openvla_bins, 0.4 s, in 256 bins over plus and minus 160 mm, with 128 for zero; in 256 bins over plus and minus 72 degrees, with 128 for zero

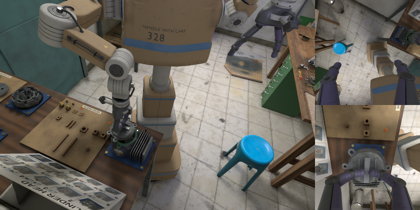R -145 86 778, -11 66 74, 36 -67 65, 6, tips 0 -13 130, 0 10 131. L 308 -166 605, -10 66 74, -99 0 -13, 126, tips 0 75 146, 0 -74 147. Base. Camera 790, 10 -66 -74

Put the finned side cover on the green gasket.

135 136 135 128 128 128 0 128 128 128 128 128 128 128 128 128 128 128 128 255 128 128 128 128 128 128 128 128 128
